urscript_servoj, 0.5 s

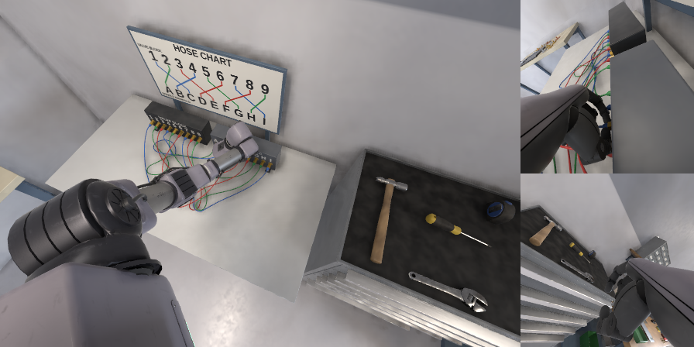R joints -25 15 140 0 -50 0, 405 -312 295, 48 -15 -87, 87 20 44, 12, tips 16 27 109, 23 66 110, 5 44 74, -11 40 66, -27 37 59. L joints 10 29 61 7 -93 139, 335 601 41, 15 0 -99, 85 -51 13, 0, tips 13 -36 107, 22 -55 109, 5 -45 63, -12 -43 55, -28 -40 51. Torso joints 602. Base. Head 59 62. Camera 192 55 895, 24 40 -88, 86 -51 0
servoj([-0.4354, 0.2653, 2.4434, -0.0004, -0.8738, 0.0077]) # right
rq_move(222) # right
set_thumb([0.016, 0.027, 0.109]) # right
set_index([0.023, 0.066, 0.110]) # right
set_middle([0.005, 0.044, 0.074]) # right
set_ring([-0.011, 0.040, 0.066]) # right
set_little([-0.027, 0.037, 0.059]) # right
servoj([0.1661, 0.5119, 1.0620, 0.1173, -1.6212, 2.4285]) # left
rq_move(255) # left
set_thumb([0.013, -0.036, 0.107]) # left
set_index([0.022, -0.055, 0.109]) # left
set_middle([0.005, -0.045, 0.063]) # left
set_ring([-0.012, -0.043, 0.055]) # left
set_little([-0.028, -0.040, 0.051]) # left
set_torso([0.602])
set_base([0.000, 0.000, 0.0000])
set_head([1.0331, 1.0830])

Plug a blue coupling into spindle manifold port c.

servoj([-0.4255, 0.2542, 2.4419, 0.0031, -0.8803, -0.0046]) # right
set_little([-0.027, 0.038, 0.059]) # right
servoj([0.2042, 0.5101, 1.0167, 0.1034, -1.6080, 2.4117]) # left
set_thumb([0.018, -0.049, 0.101]) # left
set_index([0.021, -0.043, 0.102]) # left
set_middle([0.005, -0.045, 0.062]) # left
set_ring([-0.012, -0.042, 0.056]) # left
set_little([-0.028, -0.040, 0.050]) # left
set_base([0.000, 0.000, -0.0004])
set_head([1.0302, 1.0830])
